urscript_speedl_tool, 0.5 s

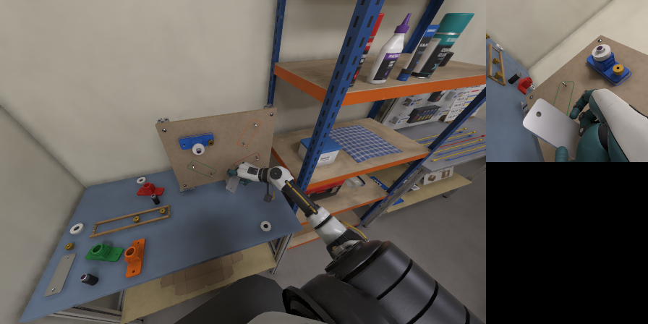R -39 569 509, -54 76 35, -78 -61 11, 28, tips 17 18 108, 16 76 108, 6 45 63, -10 43 56, -22 42 51. Base. Head -30 42. Camera 1544, 0 67 74, 100 0 0

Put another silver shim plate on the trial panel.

speedl(in_tool([-0.033, 0.061, -0.093, -0.39, -0.04, 0.55]), a=5)
rq_move(222)
set_thumb([0.000, 0.000, 0.000])
set_index([0.000, 0.000, 0.000])
set_middle([0.000, 0.000, 0.000])
set_ring([0.000, 0.000, 0.000])
set_little([0.000, 0.000, 0.000])
set_base([0.000, 0.000, 0.000])
set_head([0.00, 0.00])
